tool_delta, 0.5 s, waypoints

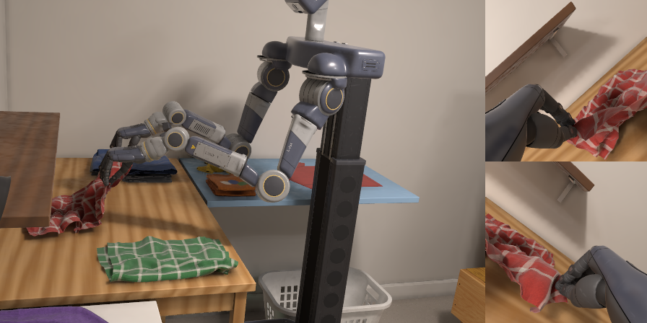R -367 512 1739, -34 93 -11, -89 -36 -28, 0, tips 14 48 123, 22 49 125, 2 52 127, -12 47 122, -28 49 109. L -344 508 1498, -42 91 -2, 91 42 4, 0, tips 17 -40 126, 20 -52 126, 8 -51 126, -13 -47 122, -28 -50 110. Base. Camera 1493, 2 27 96, 100 -9 0

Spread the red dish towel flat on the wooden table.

R482542462500500500500t506528485i496480490m502488493r500500500l500500500 L500466450505495491501t503462480i498521490m497512493r500499500l500500500 B501501500
